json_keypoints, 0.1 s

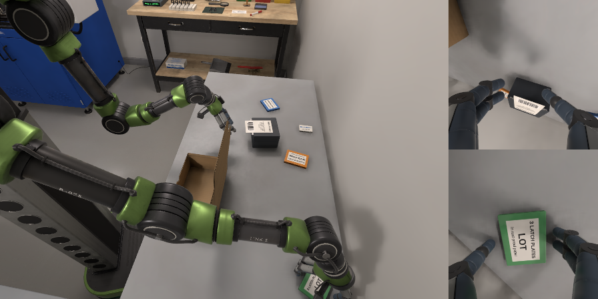R 737 -464 16, -1 0 -100, -65 76 1, 93, tips 0 -55 146, 12 55 147, -12 56 147. L 606 140 91, 53 -31 -79, 18 95 -25, 60, tips 0 39 145, 12 -38 146, -12 -38 146. Base. Camera 450 -555 753, 12 65 -75, 98 -18 0
{"right": {"points": [737.8, -464.7, 135.8, 774.2, -507.2, 15.4, 700.1, -421.5, 16.1], "thumb": [0.0, -55.1, 145.6], "index": [11.5, 55.2, 146.6], "middle": [-11.5, 55.5, 146.6]}, "left": {"points": [542.5, 178.0, 185.6, 613.7, 178.5, 81.1, 599.1, 102.5, 101.4], "thumb": [0.0, 39.3, 145.2], "index": [11.5, -37.9, 146.5], "middle": [-11.5, -37.9, 146.4]}, "base": [0.0, 0.0, 0.000]}

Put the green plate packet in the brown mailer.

{"right": {"points": [737.0, -463.7, 132.4, 765.9, -497.9, 12.3, 707.3, -430.0, 12.4], "thumb": [0.0, -42.8, 145.6], "index": [11.5, 42.9, 146.6], "middle": [-11.5, 43.3, 146.6]}, "left": {"points": [542.9, 177.8, 185.6, 614.0, 178.4, 81.0, 599.4, 102.1, 101.4], "thumb": [0.0, 39.5, 145.2], "index": [11.5, -38.0, 146.4], "middle": [-11.5, -38.0, 146.3]}, "base": [0.1, 0.1, 0.000]}
